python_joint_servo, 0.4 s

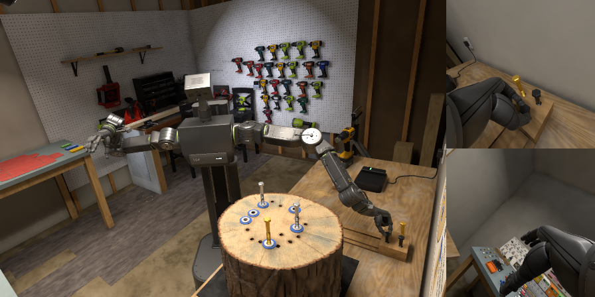R joints 146 102 -101 135 -110 65 -143, 420 -369 1191, 64 0 -77, 77 0 64, 81, tips 13 -10 103, 18 89 104, 3 90 105, -11 90 102, -24 88 86. L joints 86 75 -122 61 54 -54 143, 437 739 789, 41 24 -88, 50 -86 0, 7, tips 13 -24 104, 13 -50 105, 6 -37 58, -8 -34 52, -18 -33 47. Torso joints 648. Base. Camera 1342 313 1566, -91 -17 -38, -13 98 -12
right.servo_j([2.557, 1.786, -1.760, 2.357, -1.918, 1.142, -2.503])
right.gripper.move(0.081)
right.move_thumb(0.013, -0.010, 0.103)
right.move_index(0.018, 0.089, 0.104)
right.move_middle(0.003, 0.090, 0.105)
right.move_ring(-0.011, 0.090, 0.102)
right.move_little(-0.024, 0.088, 0.086)
left.servo_j([1.503, 1.305, -2.138, 1.063, 0.938, -0.948, 2.498])
left.gripper.move(0.007)
left.move_thumb(0.013, -0.024, 0.104)
left.move_index(0.013, -0.050, 0.105)
left.move_middle(0.006, -0.037, 0.058)
left.move_ring(-0.008, -0.034, 0.052)
left.move_little(-0.018, -0.033, 0.047)
torso.move(0.648)
base.move(0.000, 0.000, 0.000)

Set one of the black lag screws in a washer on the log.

left.servo_j([1.518, 1.316, -2.133, 1.075, 0.932, -0.961, 2.489])
left.gripper.move(0.000)
left.move_thumb(0.014, -0.036, 0.100)
left.move_index(0.015, -0.038, 0.101)
left.move_middle(0.006, -0.037, 0.054)
left.move_ring(-0.008, -0.034, 0.049)
left.move_little(-0.018, -0.033, 0.044)
